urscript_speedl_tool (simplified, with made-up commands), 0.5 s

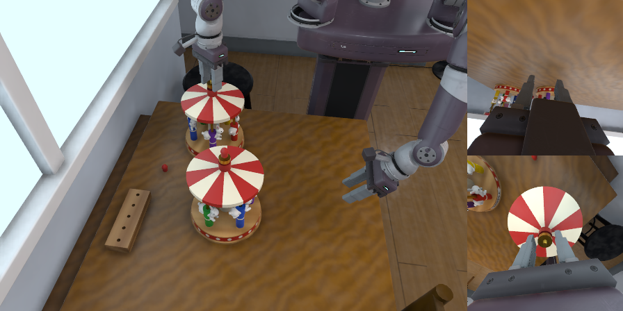R -64 596 844, 0 100 0, -66 0 75, 39. L 302 743 571, -57 81 12, -21 0 -98, 42. Base. Camera 829, 0 73 68, 100 0 0

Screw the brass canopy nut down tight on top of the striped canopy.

right: speedl(in_tool([-0.002, 0.000, 0.003, 0.01, -0.01, -1.52]), a=5)
right: rq_move(148)
left: speedl(in_tool([0.000, 0.000, 0.000, 0.00, 0.00, 0.00]), a=5)
left: rq_move(140)
set_base([0.000, 0.000, 0.000])
